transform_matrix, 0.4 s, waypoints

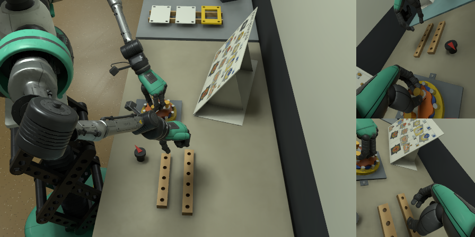R 359 -298 129, 3 1 -100, 94 35 3, 30, tips 15 24 124, 23 69 125, 6 70 125, -10 40 66, -22 39 60. L 355 -51 80, 2 -2 -100, -48 88 -3, 13, tips 14 -33 124, 23 -62 125, 6 -61 124, -10 -42 56, -22 -42 51. Base. Camera 141 -1041 1051, 21 67 -72, 95 -30 0
right matrix: -0.349 0.937 0.026 0.359 0.937 0.349 0.009 -0.298 -0.001 0.027 -1.000 0.129; gripper: 0.030; thumb: 0.015 0.024 0.124; index: 0.023 0.069 0.125; middle: 0.006 0.070 0.125; ring: -0.010 0.040 0.066; little: -0.022 0.039 0.060
left matrix: -0.877 -0.480 0.023 0.355 -0.480 0.877 -0.017 -0.051 -0.013 -0.026 -1.000 0.080; gripper: 0.013; thumb: 0.014 -0.033 0.124; index: 0.023 -0.062 0.125; middle: 0.006 -0.061 0.124; ring: -0.010 -0.042 0.056; little: -0.022 -0.042 0.051
base: 0.000 0.000 0.000

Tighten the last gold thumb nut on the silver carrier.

right matrix: -0.336 0.941 0.027 0.359 0.942 0.336 0.008 -0.299 -0.002 0.028 -1.000 0.129; thumb: 0.015 0.025 0.124; index: 0.024 0.068 0.125; middle: 0.006 0.068 0.125; ring: -0.010 0.040 0.065; little: -0.021 0.040 0.059
left matrix: -0.923 -0.385 0.024 0.356 -0.386 0.922 -0.034 -0.053 -0.009 -0.041 -0.999 0.081; gripper: 0.017; thumb: 0.014 -0.031 0.124; index: 0.023 -0.063 0.125; middle: 0.006 -0.063 0.124
base: 0.000 0.000 -0.001
